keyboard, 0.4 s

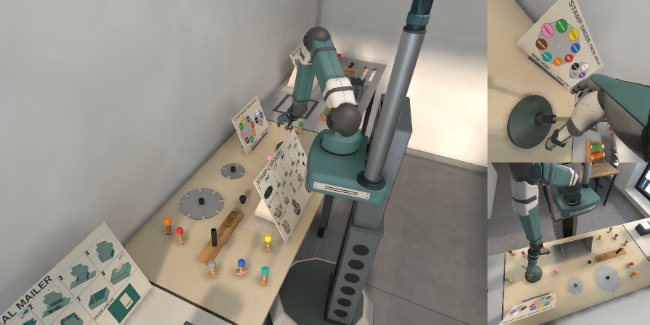R 231 1001 1585, 27 93 23, -64 0 77, 72, tips 15 -13 123, 16 106 124, 6 44 74. Base. Camera 1139, 0 61 79, 100 -1 0

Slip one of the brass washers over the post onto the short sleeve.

> a20 r57 s28 k11 q20 l14 x34 thumb 0 24 2 index -2 -25 1
